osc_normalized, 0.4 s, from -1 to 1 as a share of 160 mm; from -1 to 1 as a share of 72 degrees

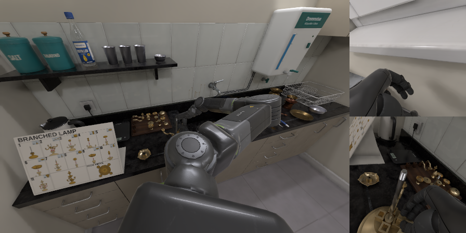R 102 -620 135, 9 32 -94, 96 -27 0, 4, tips 15 37 123, 23 56 125, 5 56 125, -10 43 56, -22 42 51. L 269 648 256, 27 -7 -96, -27 -96 0, 30, tips 14 -24 124, 24 -69 126, 6 -69 126, -10 -40 66, -22 -39 59. Base. Head -77 38. Camera 6 -84 667, 18 -77 -62, -97 -22 0

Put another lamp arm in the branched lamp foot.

[0.002, -0.003, -0.053, 0.000, 0.000, 0.000, 1.00, -0.009, -0.007, 0.010, 0.000, 0.000, 0.000, 0.000, 0.000, 0.000, 0.000, 0.000, 0.000, 0.000, 0.000, 0.000, 0.000, 0.000, 0.000, 0.000, 0.000, 0.000, 0.38, 0.000, 0.000, 0.000, 0.000, 0.000, 0.000, 0.000, 0.000, 0.000, 0.000, 0.000, 0.000, 0.000, 0.000, 0.000, 0.000, 0.000, 0.000, 0.000, 0.000]
